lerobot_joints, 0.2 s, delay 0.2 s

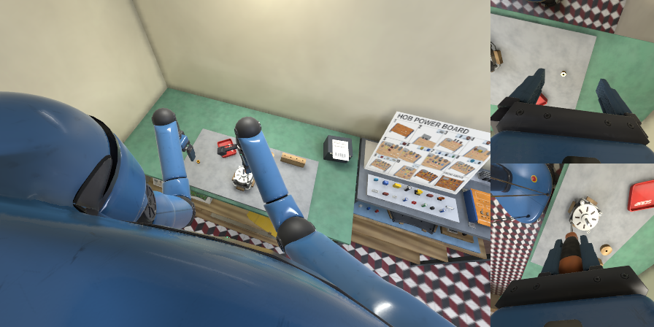R joints -48 32 77 0 -109 93, 436 181 224, 0 -1 -100, 70 71 0, 30. L joints 40 11 99 0 -109 -34, 399 480 165, 0 0 -100, -10 99 0, 94. Torso joints 803. Base. Head 25 60. Camera 89 28 912, 45 21 -87, 43 -90 0
{"right_j1.pos": -48.2, "right_j2.pos": 31.8, "right_j3.pos": 77.2, "right_j4.pos": -0.4, "right_j5.pos": -109.3, "right_j6.pos": 92.8, "right_grip.pos": 32, "left_j1.pos": 39.5, "left_j2.pos": 10.7, "left_j3.pos": 98.7, "left_j4.pos": -0.1, "left_j5.pos": -109.3, "left_j6.pos": -33.7, "left_grip.pos": 100, "t1.pos": 803.2, "forward.pos": 0.0, "left.pos": 0.0, "turn_left.pos": 0.0, "pan.pos": 25.2, "tilt.pos": 60.3}

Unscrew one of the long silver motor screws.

{"right_j1.pos": -48.3, "right_j2.pos": 31.2, "right_j3.pos": 77.5, "right_j4.pos": -0.3, "right_j5.pos": -108.8, "right_j6.pos": 39.4, "right_grip.pos": 26, "left_j1.pos": 39.5, "left_j2.pos": 10.8, "left_j3.pos": 98.5, "left_j4.pos": -0.1, "left_j5.pos": -109.3, "left_j6.pos": -33.7, "left_grip.pos": 100, "t1.pos": 803.0, "forward.pos": 0.0, "left.pos": 0.0, "turn_left.pos": 0.0, "pan.pos": 25.1, "tilt.pos": 60.3}
